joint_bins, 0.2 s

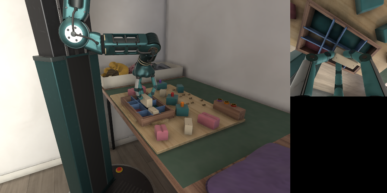R joints -42 -21 109 39 -96 80, 149 155 95, 0 0 -100, 81 -59 0, 28, tips 0 -21 152, 20 11 152, -20 12 152. Torso joints 825. Base. Camera 488 -470 374, -44 82 -37, 89 46 -2

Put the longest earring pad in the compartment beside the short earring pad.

128 129 118 128 135 122 23 128 128 128 128 128 128 128 128 128 128 128 128 128
